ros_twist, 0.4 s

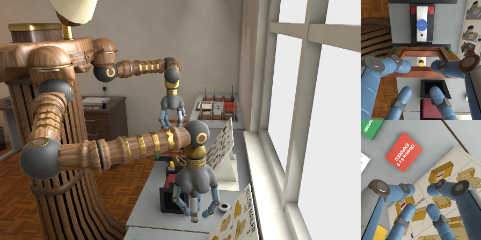R 657 -461 240, 0 0 -100, 100 -1 0, 36, tips 0 -28 179, 28 0 179, 0 28 179, -28 0 179. L 472 167 297, -2 0 -100, 70 71 -2, 56, tips 0 38 179, 37 0 178, 0 -37 179, -37 0 179. Base. Camera 724 -1199 835, -14 93 -34, 99 14 -2

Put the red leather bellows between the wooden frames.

right_twist: {linear: {x: 0.000, y: 0.000, z: 0.000}, angular: {x: 0.00, y: 0.00, z: 0.00}}
right_gripper: {position: 0.036}
right_thumb: {thumb_x: 0.000, thumb_y: 0.000, thumb_z: 0.000}
right_index: {index_x: 0.000, index_y: 0.000, index_z: 0.000}
right_middle: {middle_x: 0.000, middle_y: 0.000, middle_z: 0.000}
right_ring: {ring_x: 0.000, ring_y: 0.000, ring_z: 0.000}
left_twist: {linear: {x: 0.008, y: -0.030, z: 0.026}, angular: {x: 0.00, y: 0.00, z: 0.15}}
left_gripper: {position: 0.109}
left_thumb: {thumb_x: 0.000, thumb_y: 0.055, thumb_z: 0.000}
left_index: {index_x: 0.057, index_y: 0.000, index_z: 0.000}
left_middle: {middle_x: 0.000, middle_y: -0.056, middle_z: 0.000}
left_ring: {ring_x: -0.056, ring_y: 0.000, ring_z: 0.000}
cmd_vel: {linear: {x: 0.000, y: 0.000}, angular: {z: 0.000}}
